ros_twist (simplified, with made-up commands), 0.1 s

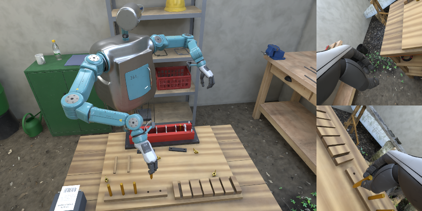R 573 -366 990, 0 0 -100, 94 -35 0, 5, tips 15 37 124, 21 58 125, 4 55 125. L 421 331 1056, 0 0 -100, -100 0 0, 23, tips 15 -28 124, 22 -66 125, 5 -66 125. Base. Camera 1002 -763 1716, -57 60 -56, 74 67 -3

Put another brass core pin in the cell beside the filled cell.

right_twist: {linear: {x: -0.095, y: 0.218, z: 0.024}, angular: {x: 0.00, y: -0.02, z: -0.16}}
right_gripper: {position: 0.000}
right_thumb: {thumb_x: 0.000, thumb_y: 0.000, thumb_z: 0.000}
right_index: {index_x: 0.000, index_y: 0.000, index_z: 0.000}
right_middle: {middle_x: 0.000, middle_y: 0.000, middle_z: 0.000}
left_twist: {linear: {x: 0.000, y: 0.000, z: 0.000}, angular: {x: 0.00, y: 0.00, z: 0.00}}
left_gripper: {position: 0.024}
left_thumb: {thumb_x: 0.000, thumb_y: 0.000, thumb_z: 0.000}
left_index: {index_x: 0.000, index_y: 0.000, index_z: 0.000}
left_middle: {middle_x: 0.000, middle_y: 0.000, middle_z: 0.000}
cmd_vel: {linear: {x: 0.000, y: 0.000}, angular: {z: 0.00}}
